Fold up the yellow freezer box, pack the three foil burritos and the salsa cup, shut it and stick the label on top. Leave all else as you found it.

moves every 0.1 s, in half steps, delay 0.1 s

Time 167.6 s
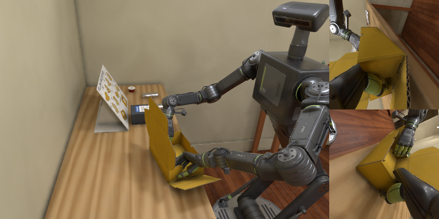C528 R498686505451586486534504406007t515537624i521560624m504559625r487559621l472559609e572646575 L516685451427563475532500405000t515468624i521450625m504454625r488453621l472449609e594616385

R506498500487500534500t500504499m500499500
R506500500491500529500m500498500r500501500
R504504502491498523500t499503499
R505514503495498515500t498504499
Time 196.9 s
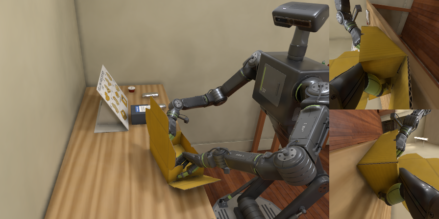C528 R498684504439572468533486407009t516532624i521555623m504555625r487557621l473559610e581652579 L516686451428565475533501406000t514468624i521451624m504455625r488453621l472449609e593615385

hold
L502500499
L502498499
L500496500
L500496500
hold
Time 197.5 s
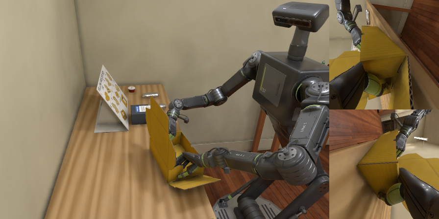C528 R498684504439572467533486407009t516531624i521555623m504555625r487557621l473559610e581652579 L516685450428565475533500406000t514468624i521451624m504454625r488453621l472449609e593614385

hold
Rl501499499
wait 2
Rl500501500 Lt501496499m501503498
hold
L503498500
Rl499501500
hold
L501498502
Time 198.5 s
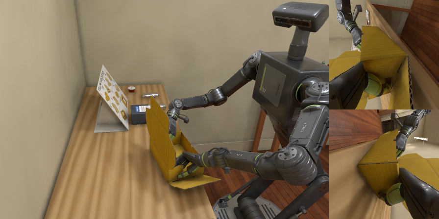C528 R498684504439572467533486407009t516532624i521555623m504555625r487557621l473560609e581652579 L517685450428565475533500406000t515468624i521451624m505455624r488453621l472449609e594614384

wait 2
Le514520498
Le529538497
Le533544498
L500498500501500502500e533544501
